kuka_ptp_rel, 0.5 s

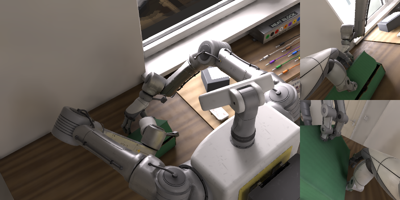R joints 79 27 -129 63 26 39 65, 645 -1 835, -18 23 -96, 13 97 21, 55, tips 13 15 134, 25 86 136, 7 86 135, -11 44 71. L joints 91 35 -128 126 3 -67 131, 520 3 927, 17 -7 -98, -91 38 -18, 57, tips 12 -13 134, 25 -87 136, 7 -86 135, -11 -43 71. Torso joints 797. Base. Camera -392 584 2383, 55 -36 -75, -62 -78 -8

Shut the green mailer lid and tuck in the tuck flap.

R: PTP_REL {A1 -0.09, A2 -0.10, A3 -0.02, A4 -0.17, A5 0.02, A6 0.05, A7 -0.01}
R: GRIP(53.9)
R: SET_thumb({thumb_x -0.2, thumb_y 0.8, thumb_z 1.0})
L: PTP_REL {A1 -7.73, A2 -0.22, A3 1.26, A4 -4.08, A5 -9.02, A6 -3.72, A7 -0.65}
L: GRIP(42.9)
L: SET_thumb({thumb_x 0.4, thumb_y -2.7, thumb_z 0.0})
SET_torso({t1 0.8})
